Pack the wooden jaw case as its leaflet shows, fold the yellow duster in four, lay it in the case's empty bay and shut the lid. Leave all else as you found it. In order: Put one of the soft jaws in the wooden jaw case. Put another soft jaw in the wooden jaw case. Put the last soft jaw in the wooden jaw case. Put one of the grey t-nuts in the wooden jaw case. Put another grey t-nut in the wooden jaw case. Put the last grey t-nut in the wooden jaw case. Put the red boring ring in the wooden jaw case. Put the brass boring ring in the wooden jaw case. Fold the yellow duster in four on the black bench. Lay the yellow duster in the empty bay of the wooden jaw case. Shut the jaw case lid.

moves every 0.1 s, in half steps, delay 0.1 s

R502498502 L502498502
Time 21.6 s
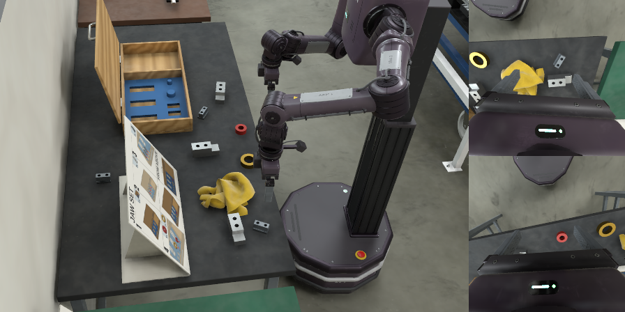C544 R540804645500600500503500400110e606782698 L533800528500600500503500400110e601704518

R502494502 L502492502
R502480502e496482497 L502478502e496482501
R502464502e498464498 L502462502e496464501
R504454503e496456497 L504452503e496456501
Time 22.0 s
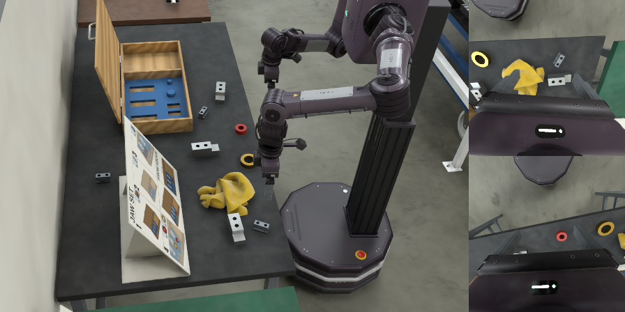C544 R540801645500600500503500400110e606780698 L532796528500600500503500400110e601702518

R504452503e495458495 L506450503e498458502
R502454502e495460495 L504454503e496458501
R502466502e498460498 L502466502e492460501
R502484502e502470500 L502482502e492472503
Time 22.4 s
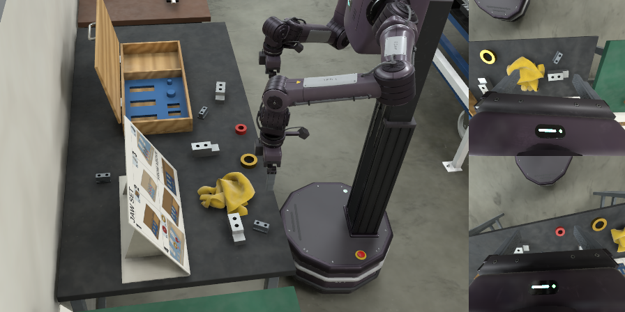C544 R540791645500600500503500400110e605771698 L533786528500600500503500400110e601693518

L502496502
hold
hold
hold
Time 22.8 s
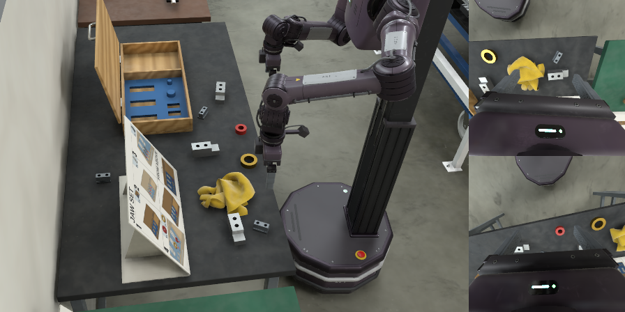C544 R540790645500600500503500400110e606767698 L533786528500600500503500400110e601689518

R509490505512488516460 L514500502500506500460
R519484511526476532460 L524504501500514500460
R530492520529472536460 L536510501500520502460
R537504527528470534500 L544514500500526502500
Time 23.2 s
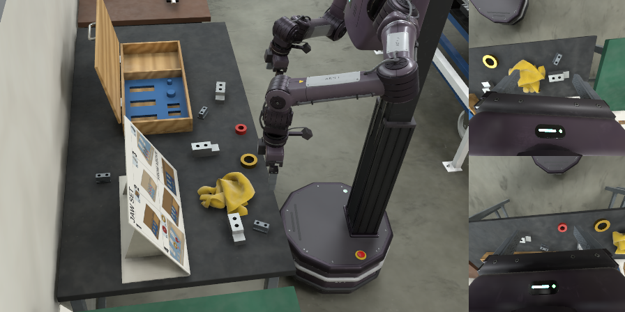C544 R542788646484598512514514402110e602767706 L536787528500600500496500400110e603690517

R544516536526468532500 L555518499500532500500
R548526545525468528467 L561520498498536500473
R553536556519468523500 L567522497500538500500
R558542562516466518500 L569524497500540500500
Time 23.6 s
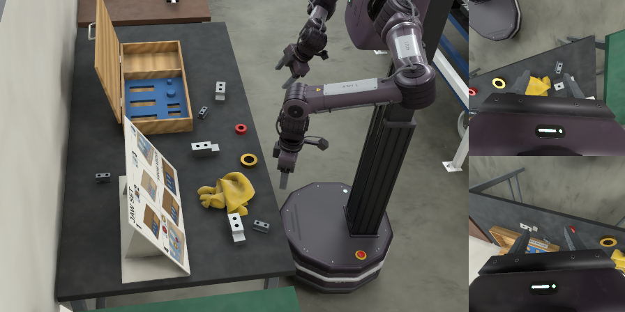C544 R552792654457587523530538413070e592760727 L548791527500600500471500404068e614694516

R564546565511464510500 L569522499500542500500
R568550564504464503500 L567522497500542500500
R576550553497462492500 L567524497500540500500e556500506
R581550539493460481500 L569524497500540500500
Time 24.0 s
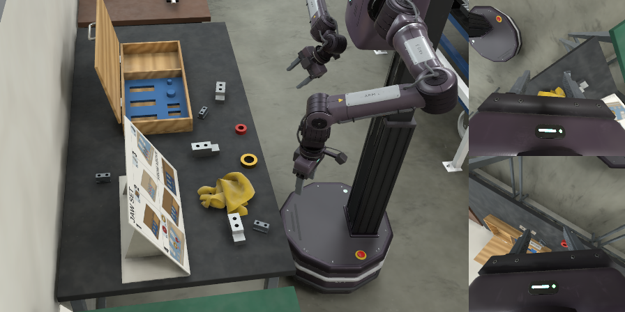C544 R566803668446583515550546426067e583747745 L563797526500600500442500418068e628697517

R584546523490462472500 L567524497500542500500
R583542515490462466500 L565524497500540500500
R579536515497462461500 L565524497500540500500
R570530520503462460500e466462495 L565522497500540500500e550496517
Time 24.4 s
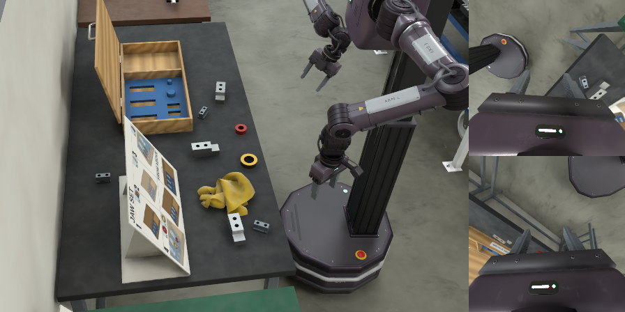C544 R584813674463593495577528443067e569732748 L577803525500600500420500440068e640696519

R561522524509462461500e494488503 L565520499500538502500e548496519
R546514530515462462500e510512501 L561520500500536502500e540492518
R529506540525466467500e495524477 L553516499498530500500e528490514
R508496545530468474500e463510443 L542512500500524500500e521492511
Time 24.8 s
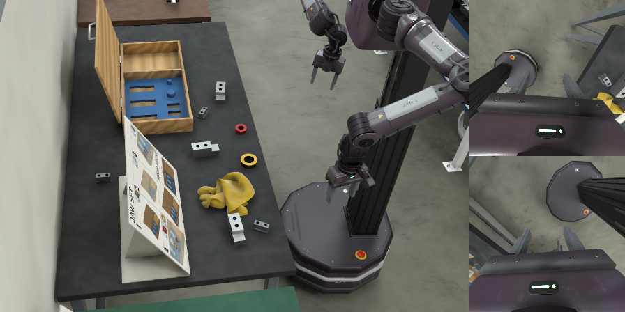C544 R595817680492600498595507469067e566729748 L591808525500600500406500465068e650695523

R488482541535470481500e420478404 L531512498500520500500e515492508
R473474539538474487500e398440373 L525510497500516500500
R472474530533482494500e419436386 L518506498500512500500
R479480519522490499500e450450419 L516504500500508500500
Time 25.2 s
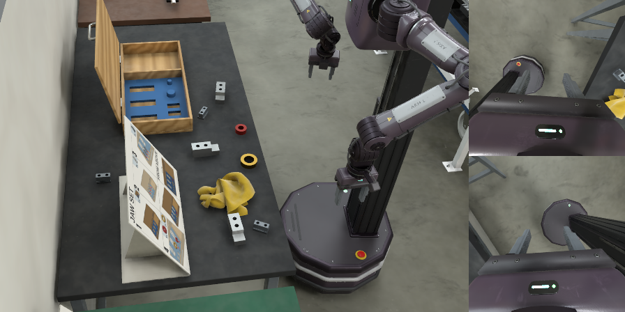C544 R592813688503597523599499490067e552724731 L597810524500600500402500479068e654693525

R492490511510496499500e480474455
R499496506504498501500 L507496507
hold
hold
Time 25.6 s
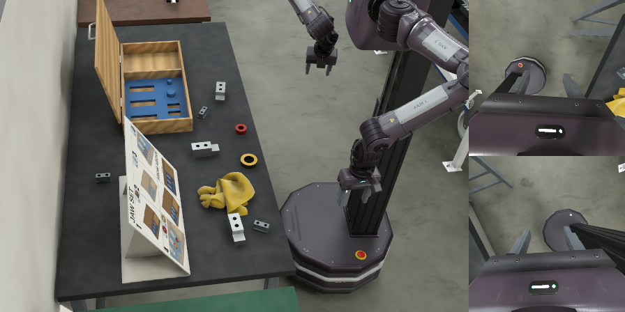C544 R590811690503595531600500493067e545717720 L599811524500600500402500482068e655692526

hold
B504500500
B510501501
B518501501
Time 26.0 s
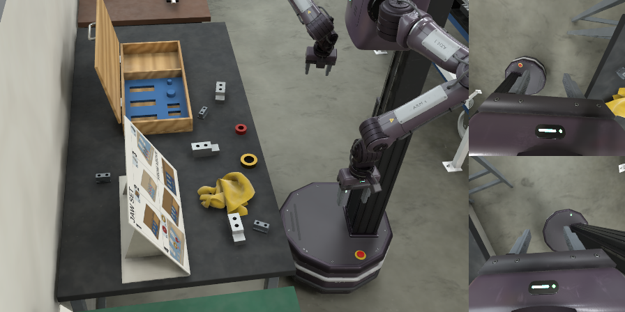C544 R590811690502595531600500493067e545717720 L598811524500600500402500481068e654692526

B525501501
B531501502
B537502503
B543502503
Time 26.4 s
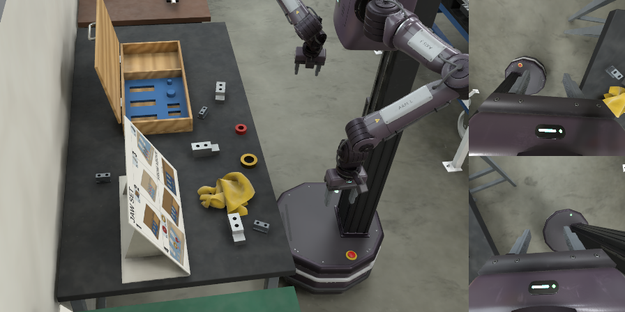C544 R577811689502595531600500494067e534717719 L587811523500600500402500481068e645692525

B547502503
B550503503
B553503503
R502500502 B554503503
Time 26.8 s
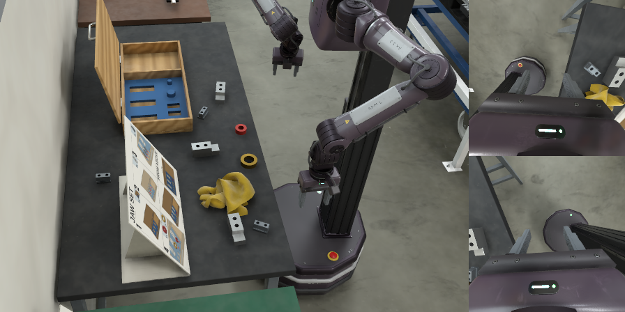C544 R555811686502595531600500494067e513717716 L566811521500600500402500480068e625692523

B555503504
B556503504
B554502503
B552502503
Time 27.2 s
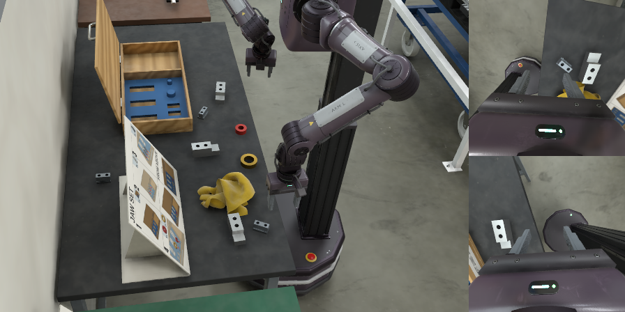C544 R530811683502595531600500496067e488717712 L543811518500600500402500479068e602692521

L504498503 B549502503
B545502503
B540502503
B535502502
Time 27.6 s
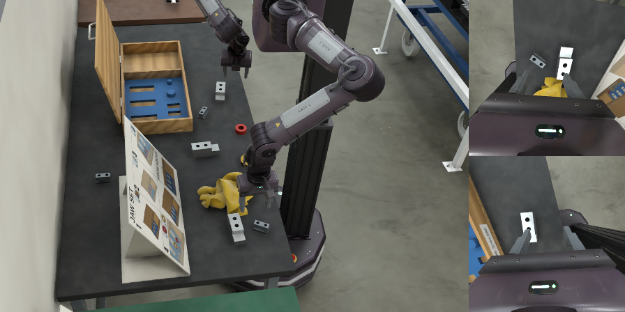C544 R509811681502595531600500496067e465717709 L523811515500600500402500478068e582692519

B528502502
B522501501
B515501501
B508500501
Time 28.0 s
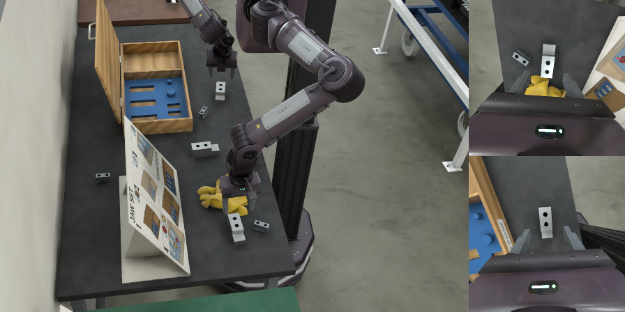C544 R497811679501595531600500497067e452717707 L512811514500600500403500477068e570692518

hold
hold
hold
hold
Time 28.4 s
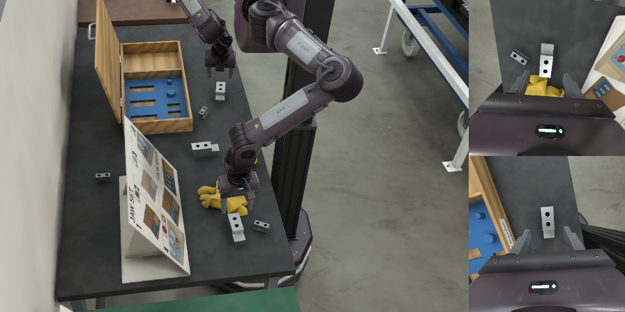C544 R496811679501595531600500497067e450717707 L511811514500600500403500477068e568692518

hold
R501512504e499500496
R505526509e497500490 L502498502
R506542513e500504488
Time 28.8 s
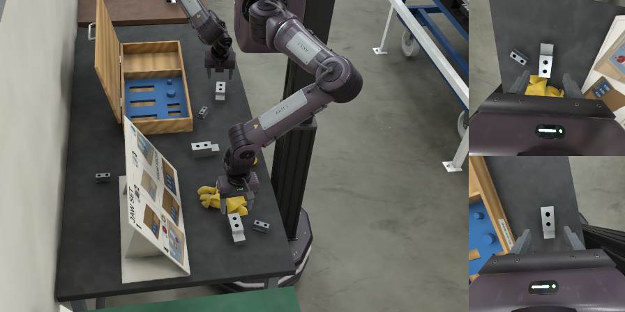C544 R496813679501595531600500497067e450717706 L511811513500600500403500477068e567692517

R508556513e507518495
R508558513e512528504
R506552515e516532518
R502544514e515526520
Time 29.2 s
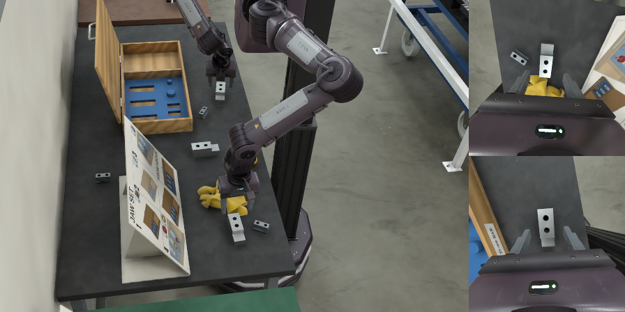C544 R497824682501595531600500497067e451721705 L511811514500600500403500477068e568692517

R502536514e512518514
R503526510e510516514
R503516506e510514514
R501506504e507506509
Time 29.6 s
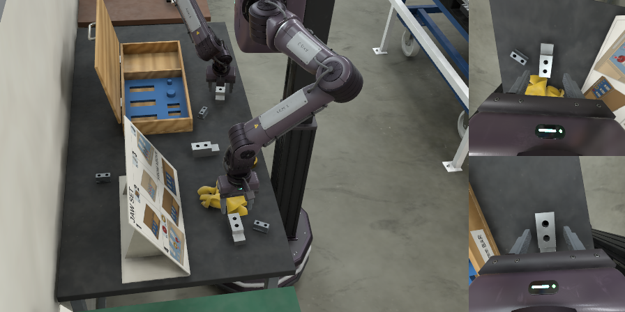C544 R497832684501595531600500497067e454726709 L511811514500600500403500477068e568692517

hold
hold
R502500502500502500460
R502500502500502500460
R502500500500500500460
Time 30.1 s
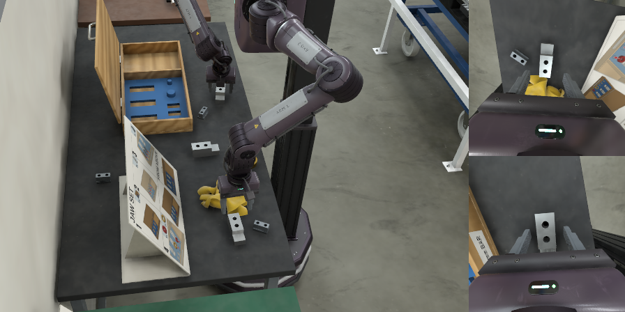C544 R497832684501595531600500497067e455727710 L511811514500600500403500477068e567692517

hold
hold
R502500502500500500460
R502500502500500500463
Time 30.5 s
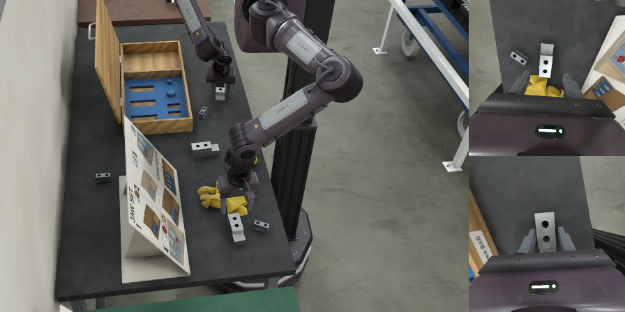C544 R497832684501595531600500497037e455727710 L511811514500600500403500477068e567692517

hold
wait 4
R502482502
R502462502
R500434502
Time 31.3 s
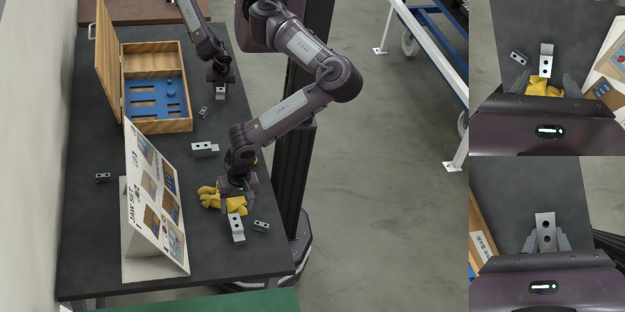C544 R497831684502595531600499497034e454726710 L511811514500600500403500477068e567692517

R492412501500494502500e473444490
R463420503500476502500e464420479
R433444505502458500500e473422490
R415472505502446498500e486436510
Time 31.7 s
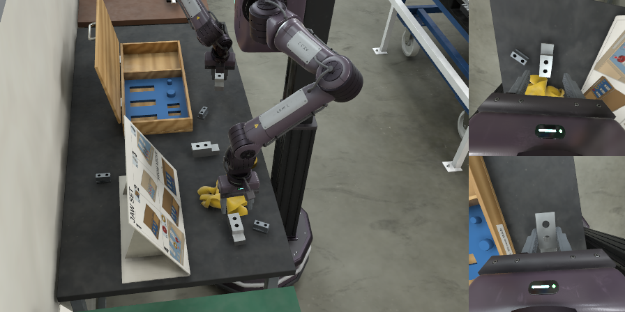C544 R493815684498595530600501505034e449714709 L511811514500600500403500477068e567692517

R407490504500442500500e497450526
R405498503500440502500e501460534
R405498503500440502500e506462543
R405498501500440500500e518476559
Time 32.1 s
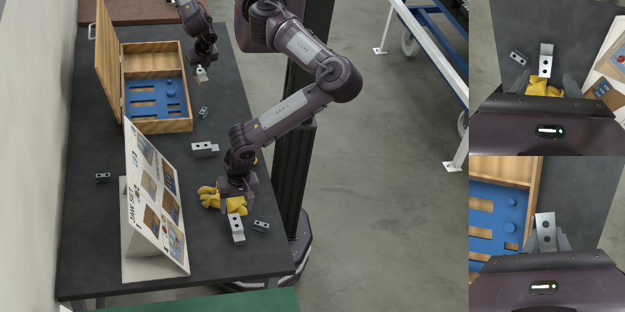C544 R473811685486595528589500546034e448703714 L511811514500600500403500477068e568692517

R405498499500440500500e532496579
R407498500498438500500e545504585
R409498500498438502500e548506579
R409498500500440502500e543510566
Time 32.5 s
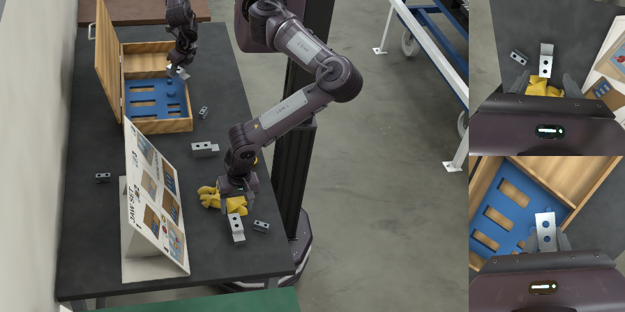C544 R452811684476595518559499581034e454700730 L511811513500600500403500477068e568692517

R409498500500440502500e538506550
R413496500500442500500
R417496499500444502500
R428504496498450502500e509498509
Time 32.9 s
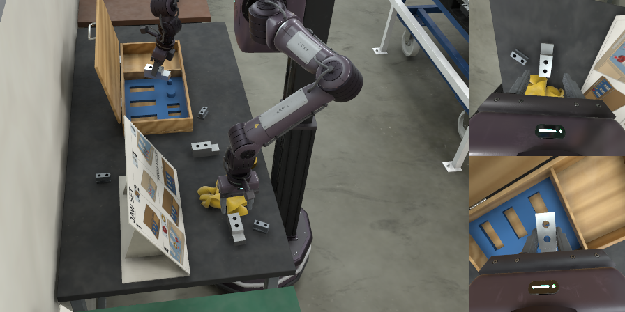C544 R431811684470595506517499598034e462700741 L511811514500600500403500477068e568692517

R440514498498458500500e506514503
R464528501500472500500e497520492
R486540500500486502500e492522485
R498540500e490520483
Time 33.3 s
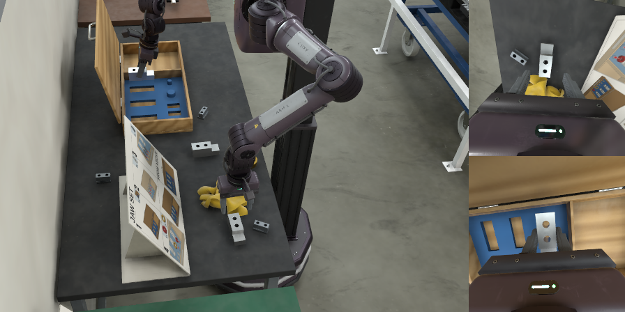C544 R418815684470595496486500599034e462702741 L511811514500600500403500477068e568692517

R502530500
R504520503
R504512501
hold
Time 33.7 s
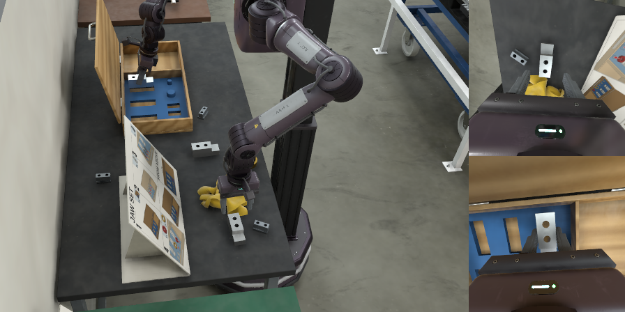C544 R417823684469595496484500599034e461705739 L511811514500600500403500477068e568692517

hold
hold
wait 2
R503496505
hold
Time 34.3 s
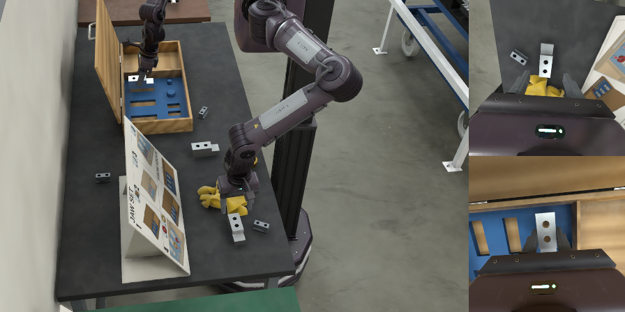C544 R417824683469595496484500599034e461706739 L511811514500600500403500477068e568692517

hold
hold
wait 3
R502500500494500499500
R502504498488498500500
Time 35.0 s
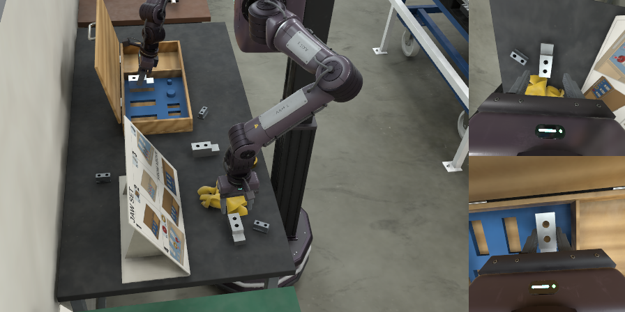C544 R417823684469595495484500599034e461706739 L511811514500600500403500477068e568692517

R502506498484498502500e523514523
R502506500483500504500
R501506504488500502500
R500506502494500501500
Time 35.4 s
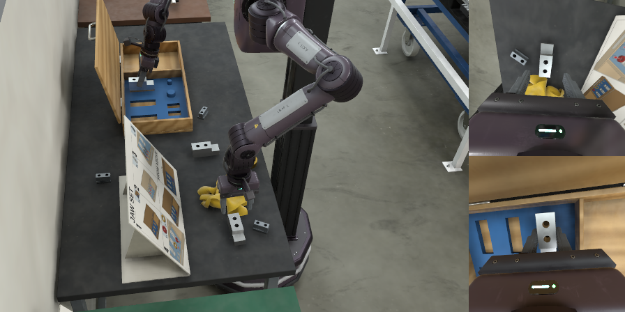C544 R418825683468593484484511598034e465708743 L511811514500600500403500477068e568692517

R502508502
R506504501
hold
R504502503501500494500
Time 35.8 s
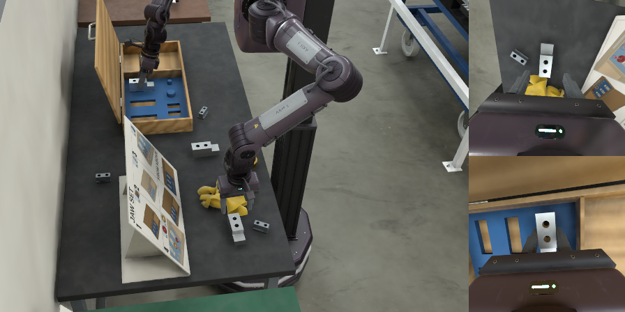C544 R418827683468593483484512598034e466709744 L511811514500600500403500477068e568692517

R501502504501500492500
R499500504
R499500504502498498500
R502502502508500501500
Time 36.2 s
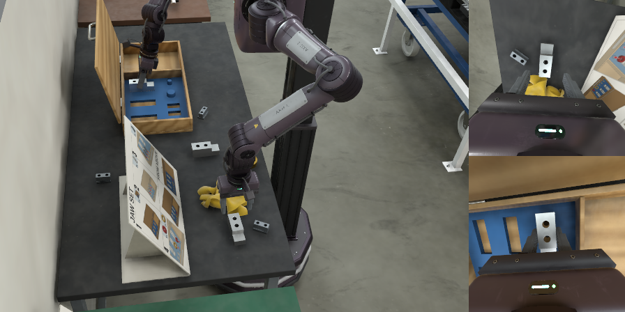C544 R417828684472594483484512598034e465709743 L511811514500600500403500477068e568692517

R502506500516500502500
R502506498514500502500
R500506498510500503500
R502506498508500503500
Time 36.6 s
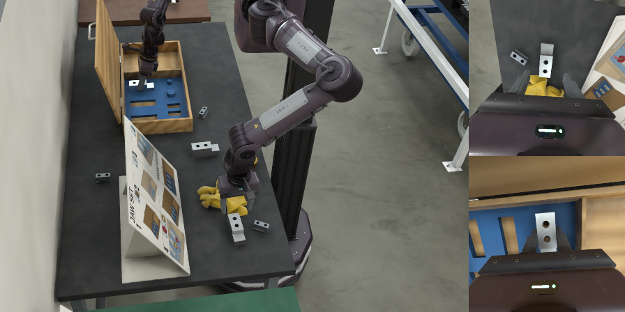C544 R417829683471595492484503599034e462710739 L511811514500600500403500477068e568692517

hold
R502502500
hold
hold
